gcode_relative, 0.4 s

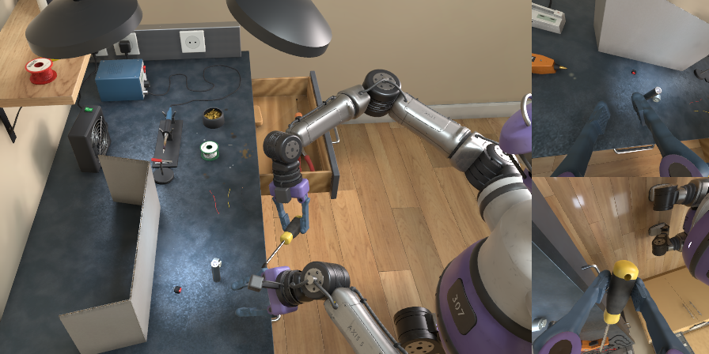R 524 -215 160, -14 38 -91, -85 44 31, 31. L 661 14 219, 73 -26 -64, 14 -85 50, 36. Camera 648 553 1127, -5 -70 -72, -100 7 0

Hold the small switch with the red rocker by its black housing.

T1 G91 G1 X-29.8 Y29.4 Z-6.9 A7.4 B6.4 C-12.9 S9.9
T2 G91 G1 X30.7 Y-8.9 Z-0.8 A9.6 B-7.5 C-11.5 S36.0
